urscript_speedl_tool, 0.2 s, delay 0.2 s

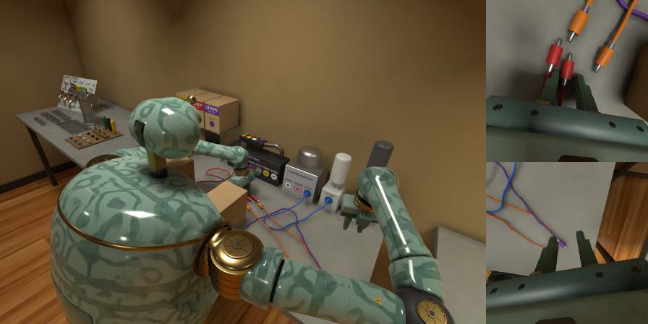R 359 530 526, 7 97 24, 96 0 -28, 30. L 49 716 877, 22 95 -20, -65 -1 -76, 26. Base. Camera 732, 2 51 86, 100 -4 0

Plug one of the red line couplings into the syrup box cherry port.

speedl(in_tool([0.000, 0.000, 0.000, 0.00, 0.00, 0.00]), a=5) # right
rq_move(185) # right
speedl(in_tool([0.000, 0.000, 0.000, 0.00, 0.00, 0.00]), a=5) # left
rq_move(255) # left
set_base([0.000, 0.000, 0.00])
